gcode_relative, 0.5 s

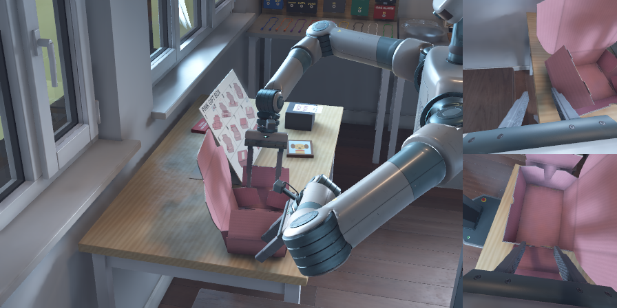R 545 -125 88, 0 33 -94, 99 10 3, 74. L 486 191 78, 55 -19 -82, -4 -98 21, 60. Base. Camera 286 1499 1000, 19 -88 -44, -98 -22 0

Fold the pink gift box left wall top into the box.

T1 G91 G1 X-2.0 Y8.9 Z-6.6 A-0.2 B0.6 C0.1 S43.7
T2 G91 G1 X0.3 Y-0.1 Z-0.2 A0.0 B0.0 C0.0 S60.2
